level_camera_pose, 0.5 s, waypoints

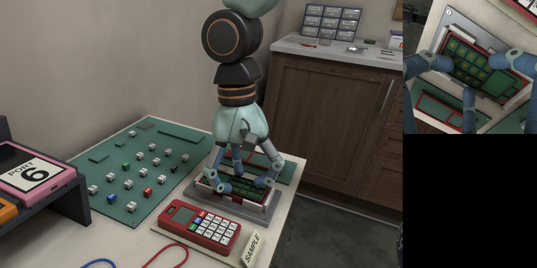R 93 316 425, 16 98 -12, -88 20 43, 49, tips 0 -30 133, 30 16 136, -30 16 136. Base. Camera 345, 3 46 89, 100 -6 0
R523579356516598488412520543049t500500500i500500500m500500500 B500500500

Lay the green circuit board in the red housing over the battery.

R523579356515599493412516544034i495499499m504499499
